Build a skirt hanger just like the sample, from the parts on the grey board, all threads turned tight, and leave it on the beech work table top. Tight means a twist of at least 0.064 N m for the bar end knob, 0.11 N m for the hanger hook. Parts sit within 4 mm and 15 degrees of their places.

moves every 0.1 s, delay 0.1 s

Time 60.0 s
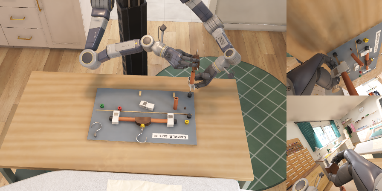C549 R559745518596529501510471405030t516523624i524566625m507570625r490543556l478542551e438763545 L560789526402511485489401502024t514475624i524436625m506435625r490457556l478459551e604766615

R503523500 L494514501503500480500t501499500i500496501m500496501
R503520499 L493514500503500480500t500498499i500495500m500494500
R503519499 L494514499503499482500t500494499i500494500m500495500
R504516500 L495512499503499484500t500501499i500489500m500490500r500501502l500501504e502487479
R502511501 L499507501502499487500i500490500r500502506l500501503
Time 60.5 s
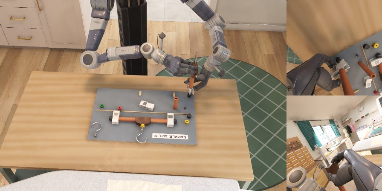C549 R559755517596529501510471405030t516524624i524567625m507571625r490543556l478542551e437770551 L557797526411543486457410497034t515479624i524430625m506430625r490457556l478459551e606762612

R501510502 L502504502501500490500t500505500i500494500m500494500r500501504l501502506
R502511501 L507502503501500494500l500501503
R503511500 L512501503r500500502l500500503
R502509499 L517499503498501500500l500500502
R502506500 L520495502495502501500t500504500i500496500m500496500
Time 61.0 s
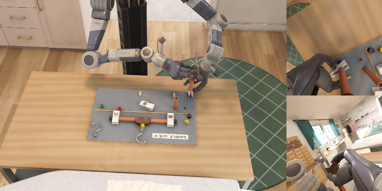C549 R558761518596529501510471405030t516524624i524567625m507571625r490543556l478542551e437774556 L561798527418555486445416495048t515485624i524422625m506422625r490459562l478460557e608760612

L521489501489505502500r500500502l501500502
R502501501 L520484498481509503500
L517480496474512505500r500500502e500506514
Rt501526492m499483493 L514478494470514506500l500500501
L512476493468515506500r500501501
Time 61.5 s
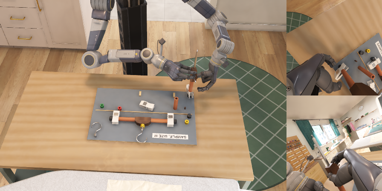C549 R558762518596529501510471405030t516524624i524567625m507571625r490543556l478542551e437774557 L570789525412544483453418531055t515488624i524418625m506418625r490459565l479460559e608764623

R502501500 L509477492467516506500r500501501
R502502500 L507477492467516506500
L505478492467515506500
L503480492469514505500
L502483492473513505500
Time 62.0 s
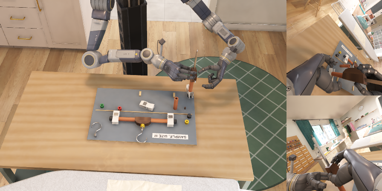C549 R558762518596529501510471405030t516523624i524567625m506570625r490543556l478542551e437775557 L573775520403523489478451585055t515489624i524418625m506418625r490460566l479461560e601771624

L502488494481509503500
L501494497488505502500
L501498500494503501500e500498493
hold
R503501501
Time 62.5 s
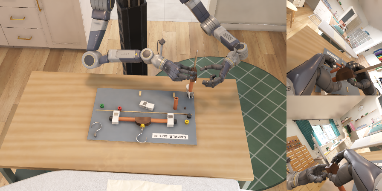C549 R558762517596529501510471405030t516523624i524567625m506570625r490543556l478542551e437775557 L573769518402517496492475596055t515489624i524418625m506418625r490460566l479461560e601771621

hold
hold
hold
L501502500
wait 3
L500502500
L497502500
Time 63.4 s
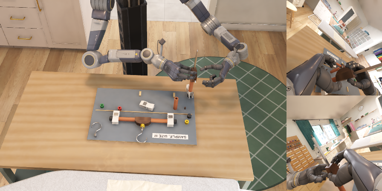C549 R558762518596529501510471405030t516523624i524567625m506570625r490543556l478542551e438775557 L573769518402517496491475596055t515489624i524418625m506418625r490460566l479461560e601771621

L492503500
L488504500500499500500
L485505500
L485505500
L487504500
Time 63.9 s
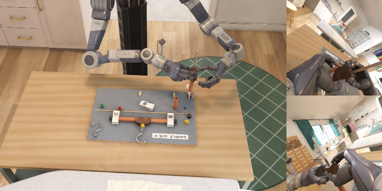C549 R558762518596529501510471405030t516523624i524567625m506570625r490543556l478542551e438775557 L566771518402517495491475596055t515489624i524418625m506418625r490460566l479461560e597774622

L490503500
L493503500
L496503500
hold
hold
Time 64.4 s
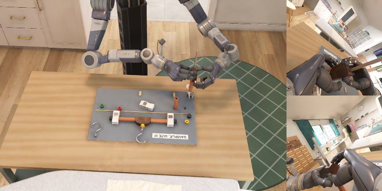C549 R558762518596529501510471405030t516523624i524567625m506570625r490543556l478542551e438775557 L562772518402517495491475596055t515489624i524418625m506418625r490460566l479461560e596775622

Lt500495500i500504500m500504500
Li500505500
Lt500495500i500505500m500504500
Lt500496500i500505500m500504500
Lt500496500i500504500m500504500
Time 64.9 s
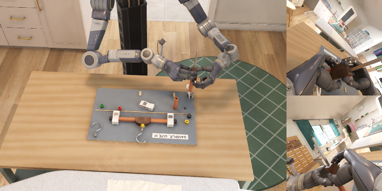C549 R558762518596529501510471405030t516523624i524567625m506570625r490543556l478542551e438775557 L562772518402517495491475596045t515483624i524424625m506423625r490460566l479461560e596775622

Li500504500m500504500
Lt500497500i500504500m500504500
Lt500497500i500504500m500504500
Lt500496500i500499500m500504500
Rt500526492 Lt500501500m500504500
Lt500496500i500503500m500501500l500500499
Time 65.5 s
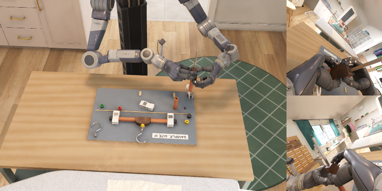C549 R558762518596529501510471405030t515523624i524567625m506570625r490543556l478542551e438775557 L562772517402517495490475596037t515480624i524427625m506429625r490460566l479460559e596775622

Lt501488498i499507499m500505498r500500498l500500498
Lr500500497l501500497
Lt501486497i499507499m500506498
Lr500500497l501499497
Lr500500497
Ll500500498
Rt500520495i498491498m500488496 Lr500500497l500500498
Rt500507499i499497500m500496499
Rt500499500i500501500m500501500 Lr500499497l500500498
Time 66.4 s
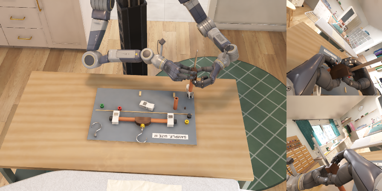C549 R558762518596529501509471405032t516522624i524567625m506571625r490543556l478542551e438775557 L562772518402517495490475596035t515478624i524428626m506429625r491460559l479460554e596775622

Rt500498500i500502500m500502500
Rt500497500i500503500m500503500 Lt502487497r499499498l500499498
Rt500496500i500504500m500504500
Rt500491500i500513500m500510500r500498504l500498504
Ri500511500m500507500r500499504l500499503 Lr500498499l500499499
Rt499495500r500498507l501498506
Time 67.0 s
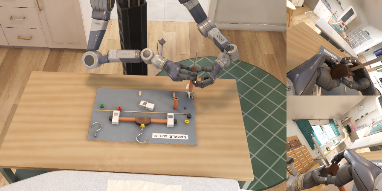C549 R559763518596529501510471405048t516515624i524577626m506579625r490542558l478541553e438775557 L562772517402517495491475596035t515478624i524428626m506429625r490459556l478459551e596775622

Rr500500504l500500503
Rr500500503l500500503
Rr500500502l500500502
Rr500500502
R499500501e481494501
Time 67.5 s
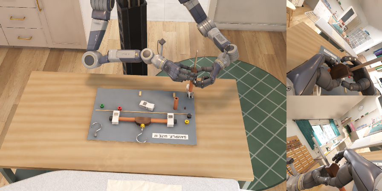C549 R559762518596529501510471405054t515512624i524581625m506581625r490541564l478540558e438775557 L562772517402517495491475596035t515478624i524428626m506429625r490457556l478458551e596775622

R495498501r500500501l501500501
R486495500r500499501
R479491499499500502500
R476482497498499507500r500499501l500499501e455464483
R479476494497498514500t500504500i500496500m500496500e455440466
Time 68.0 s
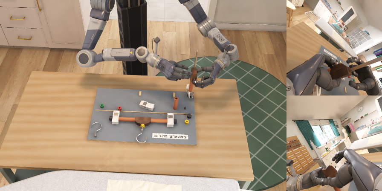C549 R549758517594533500511470405054t515512624i524581625m506581625r490540566l479540559e428767553 L562772518402517495491475596035t515478624i524428626m506429625r490457556l478458551e596775622

R487475491495496519500t500510500i500495500m500495500e463421459 Lt502486497i499508498m499507498
R495475490494495522500t500505500i500495500m500495500e474412463 Lt502485497i499509498
R499475490494495523500t500504500i500495500m500495500e482408473
R500485487493493527500t500503500i500495500m500495500e489407484 Lt502482496i499509498m500508497
R500497482491490532500e494417494 Lt502480495i499510498m500509497e502498495
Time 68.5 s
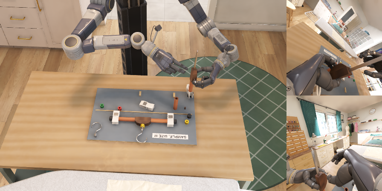C549 R543747510572569503533469411039t515519624i524574625m506573625r490540566l478539560e425722531 L562772517402517495491475596034t515478624i524428625m506430625r490457556l478458551e596776622

R500515482490486534500t500505499i499497499e502436500
R501534485491483533500t500501500i500499500e511452501
R501547487491480531500t500505499i499497499m500497499r500500499
R501552490492478529500t500499500i500500501m500499500r500501500
R501553493494479524500t500499500m500501500
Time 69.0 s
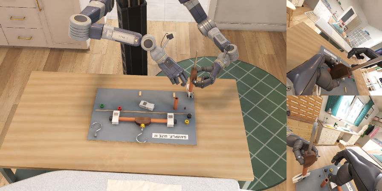C549 R541766501519598502574488434031t515524624i523570625m506570625r490540566l478539560e441700527 L562772518402517495491475596034t515478624i524428625m506430625r490457556l478458551e596775622

R501550496496482518500m500501501e508521495
R501539499497488511500e497517498
R501525501498494505500
R500513502r500499500
hold
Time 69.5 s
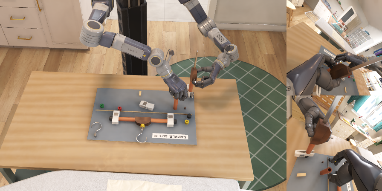C549 R540784499500600500586500449034t515522624i524571626m506571626r490541566l478539560e449706525 L562772517402517495491475596034t515478624i524428625m506430625r490457556l478458551e596775622

hold
R502501502
hold
R501502502
R501503502
R501505502
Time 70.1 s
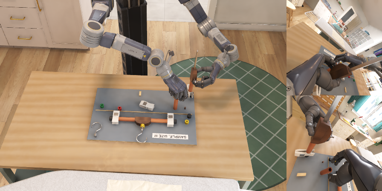C549 R540784499500600499586500449034t515522624i524571626m506571626r490540566l478539560e449707525 L562772517402517495491475596034t515478624i524428625m506430625r490457556l478458551e596775622

R501506502501499500500
R501509503
R501511502
R501513502
R501512502
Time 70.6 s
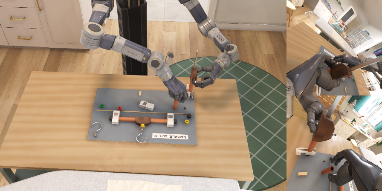C549 R540788499500600500587500450034t515522624i524571626m506571626r490540566l478539560e450710525 L562772517402517495491475596034t515478624i524428625m506430625r490457556l478458551e596775622

R501509502
R501507502
hold
hold
Rt500502500i500495499m500497499
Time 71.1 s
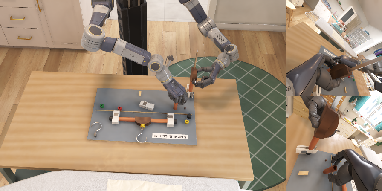C549 R540792500500600501587500450034t515522624i524571626m506571626r490540566l478539560e450712525 L562772517402517495491475596034t515478624i524428625m506430625r490457556l478458551e596775622

Rt500504500i500493499m500494499
R501501502
Rt500504500i500496500m500496500
Rt500503500i500496500m500496500
Rt500503500i500496500m500496500
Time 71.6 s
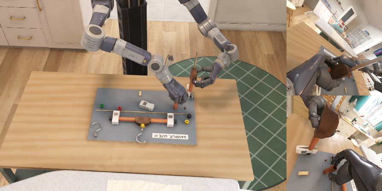C549 R540792500500600500587500450023t515527624i524564625m506565625r490540566l478539560e450712525 L562772517402517495491475596034t515478624i524428625m506430625r490457556l478458551e596775622

Rt500504500i500496500m500496500
Rt500504500i500496500m500496500
Rt500504500i500496500m500496500
Rt500499500i500495500m500496500
Rt500502500i500499500m500499500
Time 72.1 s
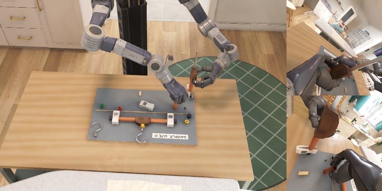C549 R540791500500600500587500450014t515530624i524558625m506559625r490540566l478539560e450712525 L562772517402517495491475596034t515478624i524428625m506430625r490457556l478458551e596775622

Rt501509498i499498499m500498499r500501498l500500499
Rt501516495i499496498m500496497r500500497l501500497
Rt501516495i499494498m499494497r500500497
Rt501515495i498492497m499492496r500500497l501501497
Rt501514496r500500497l501501497
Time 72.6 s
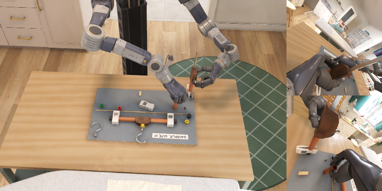C549 R540792500500600500587500450011t515533624i524558625m506560625r490540563l479539557e450712525 L562772517402517495491475596034t515478624i524428625m506430625r490457556l478458551e596775622

Rm500491497r500500497
Ri499492497m500492497r500500497l500500498
hold
Rr500501497l500500498
hold
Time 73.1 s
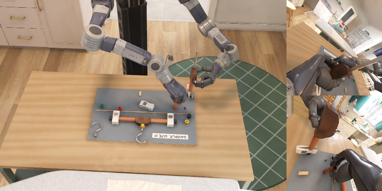C549 R540792500500600500587500450010t515533624i524557625m506559625r490540559l479540554e450712525 L562772517402517495491475596034t515478624i524428625m506430625r490457556l478458551e596775622

hold
R500501502r499501499l500501499
hold
hold
Rr500501499l500501499
hold
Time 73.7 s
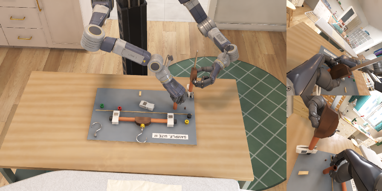C549 R540791500500600500587500450010t515533624i524557625m506559625r490542556l478541551e450712525 L562772517402517495491475596034t515478624i524428625m506430625r490457556l478458551e596775622

R501500503
R501496503e482495502
R501490502500500501500
R502482503499500501500
R502471504
R501461506498499501500e476478505
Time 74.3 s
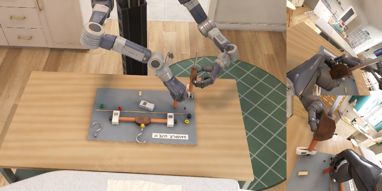C549 R540785500500600499587500450010t515533624i524557625m506559625r490542556l478542551e449706526 L562772517402517495491475596034t515478624i524428625m506430625r490457556l478458551e596776622

R502454509497498501500e478474506
R503450511496497501500e476473508
R504448512496496501500e476474510
R504447513497496501500e475477511
R504447514498495501500e474491507
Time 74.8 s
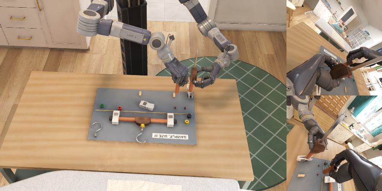C549 R541757504499600493589497454010t515533624i524557625m506559625r490542556l478542551e447690530 L562772518402517495491475596034t515478624i524428625m506430625r490457556l478458551e596775622

R504447513499495501500e474507501
R504447512500495501500e479510499
R505448512501494500500e484507500
R507448513502493500500e490504500
R510448514503492501500e497504499
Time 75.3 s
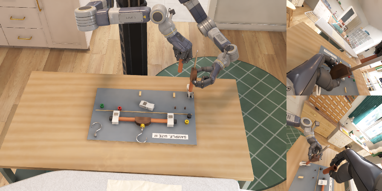C549 R542727511500600492593497464010t515533624i524557625m506559625r490542556l478542551e448689530 L562772517402517495491475596034t515478624i524428625m506430625r490457556l478458551e596775622

R515451513503491501500e507507497
R522459513504490501500e514505498
R528471512504491501500
R532487510503492501500
R530499508503494500500
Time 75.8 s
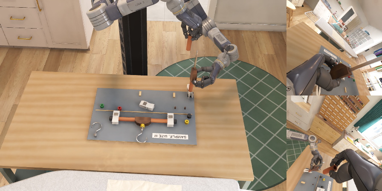C549 R553705518499600498598500481010t515533624i524557625m506559625r490542556l478542551e467688531 L562772517402517495491475596034t515478624i524428625m506430625r490457556l478458551e596775622

R522507505 Li499511497
R513508502500500500500
R506505501
hold
hold
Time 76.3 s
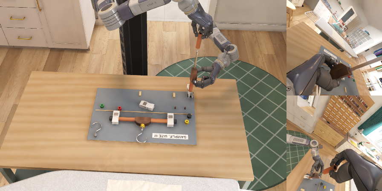C549 R560707520499600500599501484010t515533624i524557625m506559625r490542556l478542551e472689532 L562772517402517495491475596034t515478624i524428625m506430625r490457556l478458551e596775622

hold
hold
Rt500514495r500501500
R503500499
hold
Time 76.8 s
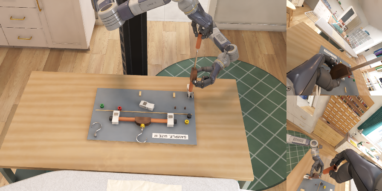C549 R561707520499600500599501484010t515533624i524557625m506559625r490543556l478542551e472689532 L562772518402517495491475596034t515478624i524428625m506430625r490457556l478458551e596775622

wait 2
R502501501
hold
R501502500500500499500
R501503500500500498500
R501503500
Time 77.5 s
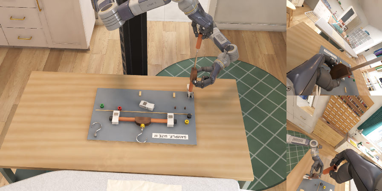C549 R561707519500600500599499484010t515533624i524557625m506559625r490543556l478542551e471690531 L562772518402517495491475596034t515478624i524428625m506430625r490457556l478458551e596775622

R501504500500500499500
R501506500
R502508501
R502510501
R502512501500500500500e474508493
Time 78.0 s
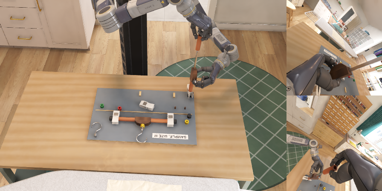C549 R560710519502600500599498484010t515533624i524557625m506559625r490543556l478542551e470692530 L562772517402517495491475596034t515478624i524428625m506430625r490457556l478458551e596775622

R502513501e473508493
R502515501
R501520501
R501525501
R502529501
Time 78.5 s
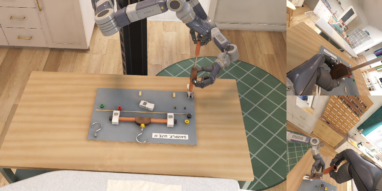C549 R560719519502600500599498484010t515533624i524557625m506559625r490543556l478542551e467697528 L562772518402517495491475596034t515478624i524428625m506430625r490457556l478458551e596775622

R502531501e472518493
R502531501t501514496i498492497m500491496
R501530501
R502526501
R502521501
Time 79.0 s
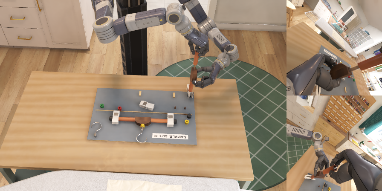C549 R560735519502600500599498484010t515532624i524557625m506558625r490543556l478542551e464705526 L562772517402517495491475596034t515478624i524428625m506430625r490457556l478458551e596775622

R501513502
R501507501
hold
R502502501
hold
